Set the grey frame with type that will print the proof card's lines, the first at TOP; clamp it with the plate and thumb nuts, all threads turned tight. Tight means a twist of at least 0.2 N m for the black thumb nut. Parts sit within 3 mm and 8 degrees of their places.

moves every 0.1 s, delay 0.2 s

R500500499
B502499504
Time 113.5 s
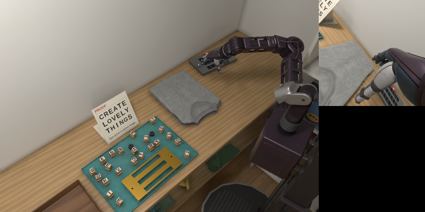C550 R566743520500600500419500558081t513490603i518589604m503590605r489590602l476588586e653707513

B506498514
B512497528
B517495542
B523494554
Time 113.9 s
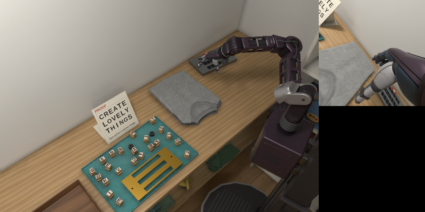C550 R563743519499600500417500556081t513490603i518589604m503590605r489590602l476588586e650707514

B527493563
R498500499 B530493570
B532492576
B533492578
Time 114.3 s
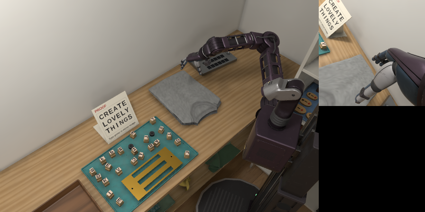C550 R537743515500600500409500542081t513490603i518589604m503590605r489590602l476588586e627707523

B533492576
B531493572
B528493565
B523494556
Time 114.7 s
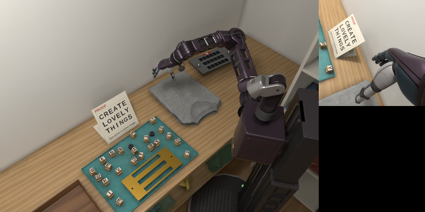C550 R503743501500600500402500520081t513490603i518589604m503590605r489590602l476588586e590707529

B519495546
B513496532
B508497517
hold
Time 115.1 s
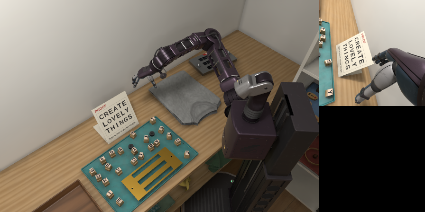C550 R483743488500600500400500505081t513490603i518589604m503590605r489590602l476588586e562707528

hold
hold
hold
hold
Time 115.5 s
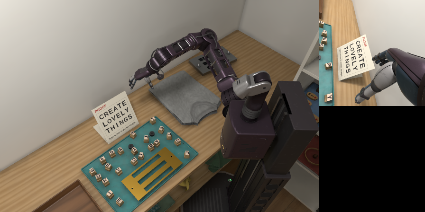C550 R481743486500600500400500503081t513490603i518589604m503590605r489590602l476588586e557707528

hold
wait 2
Ri499500500m500494500r500499500
Ri497500500m500472495r500483501l501493503
Ri496500500m501453477r501456489l503469505
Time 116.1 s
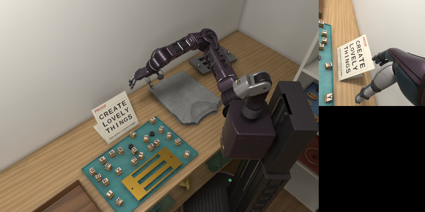C550 R481743486500600500400500504081t513490603i518589604m503589605r489590602l476588586e557707528

Ri496500500m502456463r502447464l506449489
Rm502475466r502464455l505454464
Rr501486468l504477460
Rm500498493l501496475
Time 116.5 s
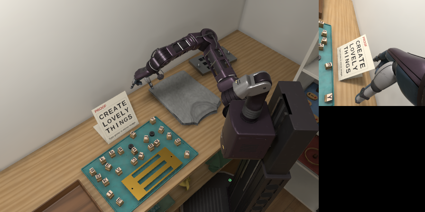C550 R481743486500600500400500504062t513490603i513588604m505540577r491538581l479545585e557707528

Rm500500495r500500498l500500494
Rt500505501i500495501m500500497r500501496l500500498
R502502497500498500500t500511501i500488501
R504506494500494500500t500515501i500488501
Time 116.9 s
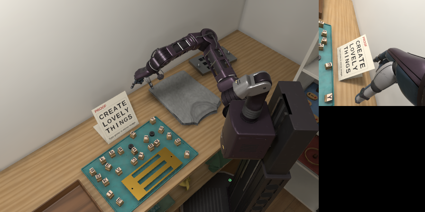C550 R481743486500600500400500504060t513490603i513587604m505536563r491533559l482532552e557707528

R507512490500489500500t500513500i500492499
R511518486500483500500t500512500i500492499
R515525481500477500500t500502500i500499500
R519531478500471500500t500512499i500489499m500500499r500500499l501500499
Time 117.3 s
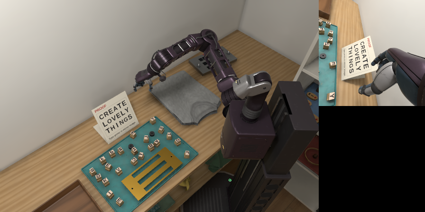C550 R482747484500600500400500494037t513505604i513574606m505536563r491534556l482533550e557708529

R521534476500468500500t500504500i500495500r501500500l501500500
R522535477500468500500r501500500
R523535478500468500500t501510499i501489499r500500499l500500499e502515504
R523535479499468500500t501522495i502477495m500500498r499500497l500500498e501512503
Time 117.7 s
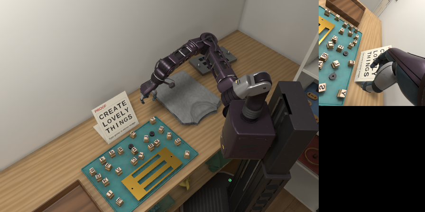C550 R489758476500600500410500457024t513514604i513565605m505536562r492534555l482533550e559715532

R523535479499468500500t500499500i500502500m500500501r499500500l499500500
R524535480500468500500t499491501l500500501
R525536481500467500500r500500502
R524535482500468500500
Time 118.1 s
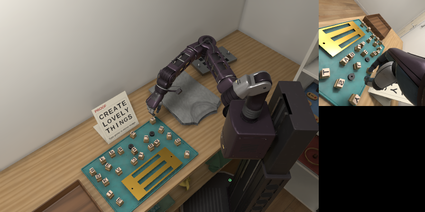C550 R497770469500600500432500427004t513527602i514551603m505536561r491534554l482533549e559720533

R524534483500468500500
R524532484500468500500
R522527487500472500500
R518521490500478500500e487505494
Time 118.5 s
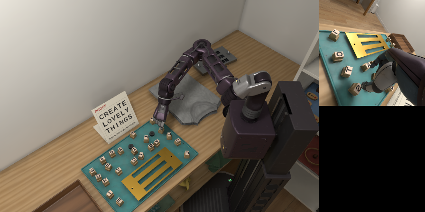C550 R507786461500600500474500403025t512513604i513565605m505536563r491534555l482533550e554725532

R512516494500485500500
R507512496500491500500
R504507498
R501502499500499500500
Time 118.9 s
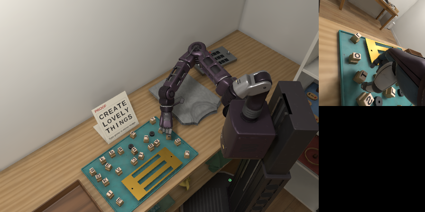C550 R513793458500600500500500400025t512513604i513565605m505536563r491534555l482533550e549727530

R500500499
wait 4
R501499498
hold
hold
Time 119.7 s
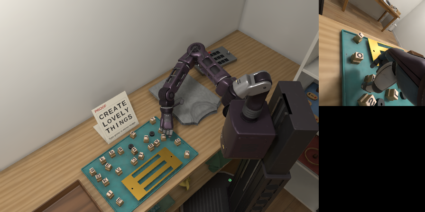C550 R514795457500600500503500400025t512513604i513565605m505536563r491534555l482533550e548728529

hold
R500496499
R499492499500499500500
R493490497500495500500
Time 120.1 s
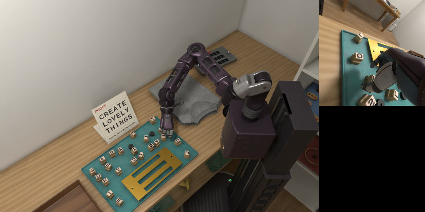C550 R514795457500600500503500400025t512513604i513565605m505536563r491534555l482533550e548728529

R486492495500491500500
R482502493501489500500
R484511493501490500500
R491511495500493499500
